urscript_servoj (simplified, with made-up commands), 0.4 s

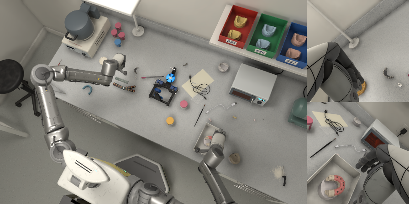R joints 29 106 -57 138 37 -40 74, 491 -423 136, 1 -1 -100, 100 4 1, 80, tips 11 3 134, 25 99 136, 7 99 136, -11 100 131. L joints 100 65 -115 113 53 -56 96, 696 271 166, -2 9 -100, -98 -19 0, 0, tips 22 -48 87, 19 -52 134, 6 -47 80, -11 -43 71. Torso joints 751. Base. Camera 211 -364 1599, 23 23 -95, 43 -90 -12
right: servoj([0.5063, 1.8496, -0.9876, 2.4074, 0.6455, -0.7001, 1.2898])
right: rq_move(58)
right: set_thumb([0.011, 0.003, 0.134])
right: set_index([0.025, 0.099, 0.136])
right: set_middle([0.007, 0.099, 0.136])
right: set_ring([-0.011, 0.100, 0.131])
left: servoj([1.7463, 1.1317, -2.0109, 1.9758, 0.9184, -0.9817, 1.6690])
left: rq_move(255)
left: set_thumb([0.022, -0.048, 0.087])
left: set_index([0.019, -0.052, 0.134])
left: set_middle([0.006, -0.047, 0.080])
left: set_ring([-0.011, -0.043, 0.071])
set_torso([0.751])
set_base([0.000, 0.000, 0.0000])

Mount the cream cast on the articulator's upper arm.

right: servoj([0.4140, 1.9677, -1.0260, 2.3134, 0.4793, -0.6639, 1.5697])
right: rq_move(55)
right: set_middle([0.007, 0.100, 0.136])
left: servoj([1.7461, 1.1309, -2.0109, 1.9743, 0.9191, -0.9811, 1.6682])
left: set_thumb([0.023, -0.048, 0.086])
set_base([0.000, 0.000, 0.0001])
